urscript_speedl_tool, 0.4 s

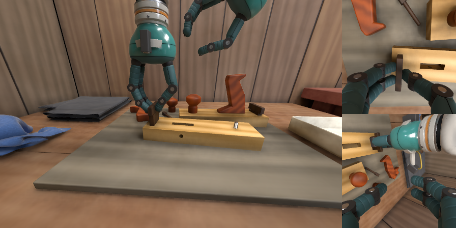R 60 -70 316, -74 64 19, -62 -76 16, 38, tips 0 -28 146, 12 27 147, -12 27 147. L -39 72 258, -3 100 0, 99 3 -17, 4, tips 0 11 145, 12 -11 146, -12 -10 146. Base. Head -5 20. Camera 156, 0 34 94, 100 0 0

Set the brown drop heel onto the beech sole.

speedl(in_tool([0.000, 0.000, 0.000, 0.00, 0.00, 0.00]), a=5) # right
rq_move(179) # right
set_thumb([0.000, 0.000, 0.000]) # right
set_index([0.000, 0.000, 0.000]) # right
set_middle([0.000, 0.000, 0.000]) # right
speedl(in_tool([-0.002, 0.001, 0.049, 0.00, 0.00, 0.00]), a=5) # left
rq_move(255) # left
set_thumb([0.000, 0.000, 0.000]) # left
set_index([0.000, 0.000, 0.000]) # left
set_middle([0.000, 0.000, 0.000]) # left
set_base([0.000, 0.000, 0.000])
set_head([0.00, 0.00])
